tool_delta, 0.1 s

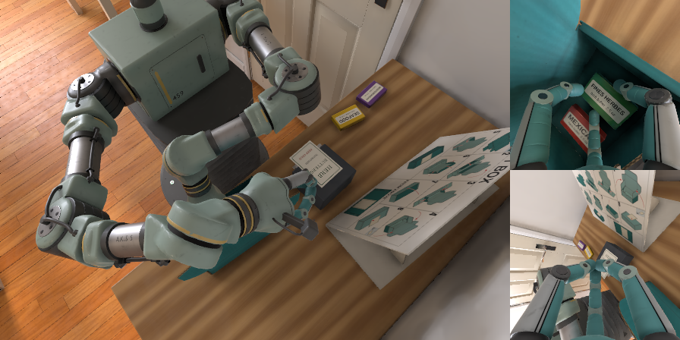R 56 520 212, 68 55 48, -45 83 -32, 0, tips 0 -7 146, 6 5 147, -7 5 146. L -140 769 189, 20 86 -48, -98 13 -17, 53, tips 0 40 147, 24 -14 144, -30 -19 146. Base. Camera 804, -7 90 43, 100 7 0

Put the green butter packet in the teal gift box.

R500500500500500500500t500504499i496498498m504498498 L499500501500500500520t500506500i512493502m488495501 B500500500
